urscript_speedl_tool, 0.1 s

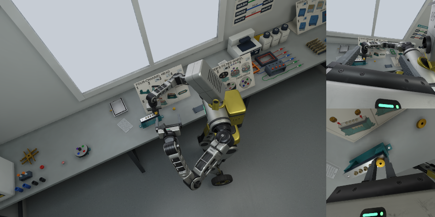R -285 1527 952, 0 100 0, 99 0 13, 23. L -132 1070 625, -9 25 96, 99 -3 10, 110. Base. Camera 1629, -12 83 54, 99 15 0

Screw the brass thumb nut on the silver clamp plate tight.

speedl(in_tool([0.000, 0.000, 0.000, 0.01, 0.00, 1.74]), a=5) # right
rq_move(255) # right
speedl(in_tool([0.000, 0.000, 0.000, 0.00, 0.00, 0.00]), a=5) # left
rq_move(0) # left
set_base([0.000, 0.000, 0.00])
